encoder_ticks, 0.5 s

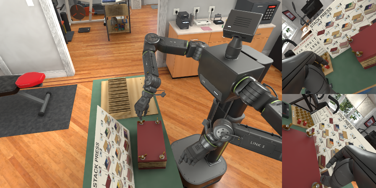R joints 102 32 -111 109 56 -45 65, 532 -9 184, 6 9 -99, 85 52 10, 10, tips 13 23 104, 13 56 105, 5 36 62, -8 34 56, -18 33 50. L joints 122 85 -120 132 65 -65 52, 442 310 223, -1 0 -100, -100 1 1, 59, tips 13 11 103, 13 -86 105, 6 -36 62, -8 -33 55, -18 -33 50. Torso joints 786. Base. Camera 744 572 922, -24 -70 -68, -94 35 -2
3205,2412,788,3291,2685,1541,2788,10,13,23,104,13,56,105,5,36,62,-8,34,56,-18,33,50,3433,3016,687,3553,2787,1308,2645,59,13,11,103,13,-86,105,6,-36,62,-8,-33,55,-18,-33,50,786,0,0,2048

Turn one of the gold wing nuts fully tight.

3239,2408,751,3287,2759,1504,2757,10,13,23,104,13,56,105,6,36,62,-8,34,55,-18,33,51,3432,3015,686,3552,2785,1310,2645,60,13,11,103,13,-89,104,6,-36,62,-8,-33,55,-18,-33,50,786,0,0,2048
